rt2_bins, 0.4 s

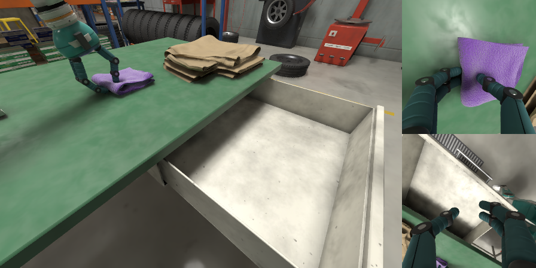R 370 -300 969, 10 6 -99, -100 1 -10, 36, tips 0 -27 145, 12 26 147, -12 26 147. L 617 266 842, 17 -17 -97, 77 -60 23, 28, tips 0 22 145, 12 -22 146, -12 -23 146. Base. Head 0 43. Camera 191 0 1038, 73 0 -68, 0 -100 0

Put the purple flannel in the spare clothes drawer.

0 128 128 128 128 128 128 182 128 128 128 128 128 128 128 128 128 131 125 129 130 130 128 245 128 124 128 128 131 128 128 131 128 128 128 128 128 128
